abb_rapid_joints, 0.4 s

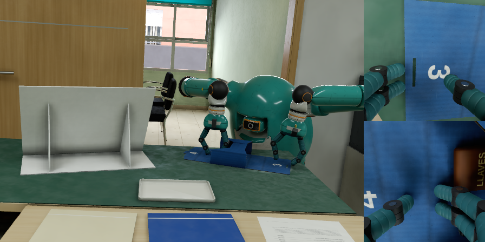R joints 128 23 -74 60 95 -95 -50, 566 81 18, 1 0 -100, -42 91 0, 24, tips 0 -21 145, 12 19 146, -12 20 146. L joints 126 102 -86 115 -71 82 -26, 463 323 32, 5 -13 -99, 40 -91 14, 45, tips 0 32 146, 12 -31 147, -12 -30 146. Torso joints 325. Base. Camera 1769 898 447, -76 -62 -21, -64 77 6
T_ROB_R: MoveAbsJ [128.4,23.1,-73.7,60.1,94.8,-95.1,-49.5], vmax, fine, tool0;
T_ROB_R: g_MoveTo 23.6;
T_ROB_R: Set_thumb [0.0,-21.1,145.4];
T_ROB_R: Set_index [11.5,19.3,146.3];
T_ROB_R: Set_middle [-11.5,19.9,146.5];
T_ROB_L: MoveAbsJ [125.5,101.5,-86.1,115.4,-70.6,81.5,-25.9], vmax, fine, tool0;
T_ROB_L: g_MoveTo 44.8;
T_ROB_L: Set_thumb [0.0,31.5,145.5];
T_ROB_L: Set_index [11.5,-30.5,146.5];
T_ROB_L: Set_middle [-11.5,-30.2,146.5];
Set_torso [325.1];
Set_base [0.0,0.0,0.0];

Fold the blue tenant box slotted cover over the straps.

T_ROB_R: MoveAbsJ [127.5,22.7,-74.2,59.9,94.5,-94.4,-49.6], vmax, fine, tool0;
T_ROB_R: g_MoveTo 25.5;
T_ROB_R: Set_thumb [0.0,-20.9,145.6];
T_ROB_R: Set_index [11.5,21.5,148.1];
T_ROB_R: Set_middle [-11.5,20.5,147.1];
T_ROB_L: MoveAbsJ [123.8,101.3,-86.7,115.6,-71.8,79.3,-26.1], vmax, fine, tool0;
T_ROB_L: g_MoveTo 44.9;
T_ROB_L: Set_thumb [0.0,31.9,146.0];
T_ROB_L: Set_index [11.5,-29.9,146.7];
T_ROB_L: Set_middle [-11.5,-30.7,146.3];
